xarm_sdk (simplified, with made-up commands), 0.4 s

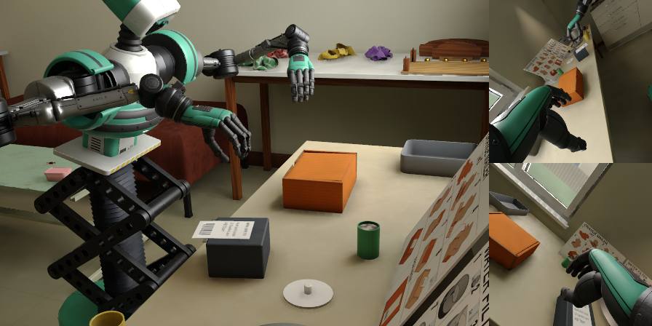R 513 -249 928, 36 8 -93, 92 17 36, 30, tips 15 24 124, 21 69 125, 4 70 125, -13 70 122, -28 72 109. L 474 290 921, 7 -20 -98, -36 91 -21, 84, tips 15 3 125, 21 -96 126, 4 -96 125, -13 -96 122, -28 -97 106. Base. Camera 1001 -1266 1311, -39 86 -34, 92 40 -6
right.set_servo_cartesian([512.7, -249.4, 927.7, 158.6, -0.8, 100.7])
right.set_gripper_position(264)
right.move_thumb(14.6, 24.4, 124.2)
right.move_index(20.8, 69.0, 125.1)
right.move_middle(4.3, 69.5, 125.5)
right.move_ring(-12.6, 70.4, 121.5)
right.move_little(-28.0, 71.9, 109.5)
left.set_servo_cartesian([473.5, 290.4, 921.4, -167.6, -0.6, -158.6])
left.set_gripper_position(740)
left.move_thumb(14.7, 2.5, 124.7)
left.move_index(20.7, -96.1, 125.8)
left.move_middle(3.8, -95.9, 125.2)
left.move_ring(-12.8, -96.4, 121.6)
left.move_little(-28.2, -97.0, 105.8)
base.move(0.0, 0.0, 0.0)

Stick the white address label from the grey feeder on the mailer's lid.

right.set_servo_cartesian([472.8, -340.5, 915.4, 153.9, -0.6, 102.7])
right.move_thumb(14.6, 24.1, 124.3)
right.move_index(20.7, 69.2, 125.1)
right.move_middle(3.8, 70.1, 125.1)
right.move_ring(-12.6, 71.2, 121.5)
right.move_little(-28.0, 71.8, 109.4)
left.set_servo_cartesian([473.5, 290.6, 921.4, -167.7, -0.6, -158.6])
left.set_gripper_position(746)
left.move_thumb(14.7, 2.7, 124.7)
left.move_middle(3.8, -96.5, 125.2)
left.move_ring(-12.7, -96.6, 121.6)
base.move(0.1, -0.1, 0.0)
